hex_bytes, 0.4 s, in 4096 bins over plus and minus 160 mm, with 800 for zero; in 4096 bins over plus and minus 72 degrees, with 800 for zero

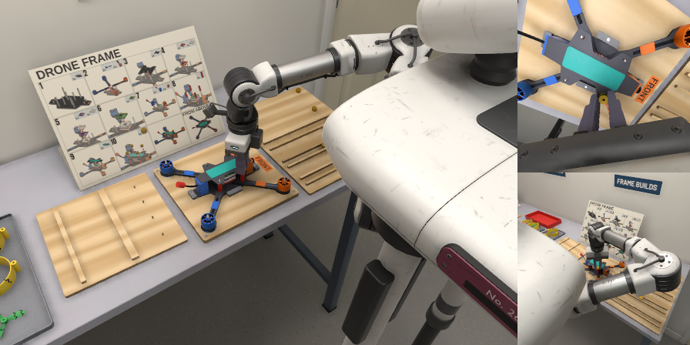R -22 727 762, 0 100 0, 27 0 96, 15. Base. Camera 800, 2 70 71, 100 -2 0

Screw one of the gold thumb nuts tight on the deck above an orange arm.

800800800802801DB2ECC800800800
